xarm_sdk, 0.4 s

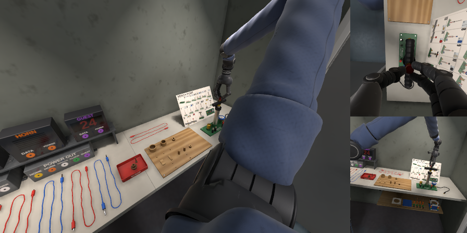R 283 -1031 289, 1 -1 -100, 93 -36 1, 10, tips 0 -18 176, 15 16 178, -15 13 178. Base. Head -57 33. Camera 100 -85 700, 45 -70 -55, -84 -54 0
arm.set_servo_cartesian([282.6, -1030.8, 288.8, 179.5, 0.5, 68.7])
arm.set_gripper_position(55)
arm.move_thumb(0.0, -17.6, 175.8)
arm.move_index(15.2, 16.3, 177.8)
arm.move_middle(-15.2, 13.2, 177.7)
base.move(0.0, 0.0, 0.0)
head.move(-57.3, 33.2)

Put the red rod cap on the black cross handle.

arm.set_servo_cartesian([282.6, -1030.2, 281.2, 179.4, 0.5, 68.7])
arm.set_gripper_position(0)
arm.move_thumb(0.0, 0.4, 168.8)
arm.move_index(15.2, 1.3, 171.8)
arm.move_middle(-15.2, 0.2, 172.7)
